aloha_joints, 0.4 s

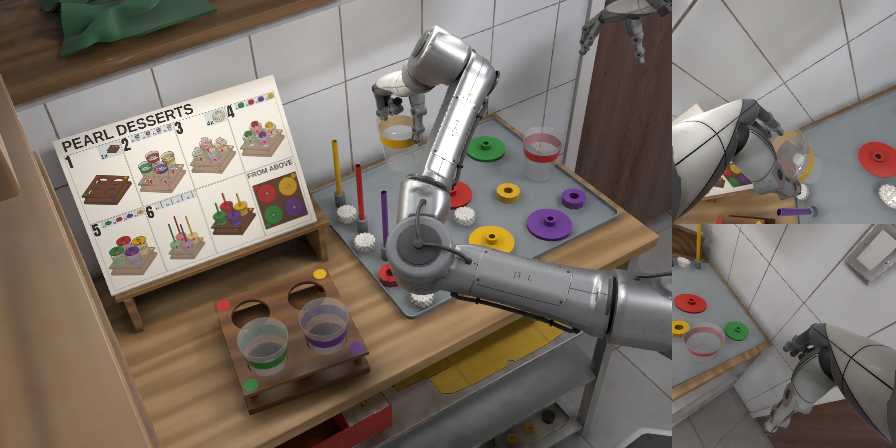R joints 73 68 -40 86 -97 80 -167, 674 -273 246, 0 0 -100, 94 34 0, 104, tips 9 -10 133, 25 112 135, 6 113 135, -11 113 131. L joints 77 57 -43 100 61 -97 58, 727 261 275, 2 1 -100, -99 -13 -2, 53, tips 11 -4 134, 17 -98 136, 7 -48 68, -11 -47 60. Torso joints 578. Base. Camera -221 953 1112, 64 -36 -68, -55 -83 -8
[1.340, 0.992, -0.750, 1.754, 1.059, -1.697, 1.014, 0.51, 0.011, -0.004, 0.134, 0.017, -0.098, 0.136, 0.007, -0.048, 0.068, -0.011, -0.047, 0.060, 1.278, 1.191, -0.706, 1.504, -1.693, 1.395, -2.913, 1.00, 0.009, -0.010, 0.133, 0.025, 0.112, 0.135, 0.006, 0.113, 0.135, -0.011, 0.113, 0.131, 0.578, 0.000, 0.000, 0.000]

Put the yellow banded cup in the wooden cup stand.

[1.255, 1.205, -0.607, 1.947, 1.249, -1.706, 0.946, 0.36, 0.011, -0.016, 0.134, 0.017, -0.086, 0.137, 0.007, -0.048, 0.068, -0.011, -0.046, 0.060, 1.275, 1.190, -0.708, 1.506, -1.696, 1.391, -2.912, 1.00, 0.009, -0.010, 0.133, 0.025, 0.112, 0.135, 0.007, 0.113, 0.135, -0.011, 0.113, 0.131, 0.580, 0.000, 0.000, 0.001]
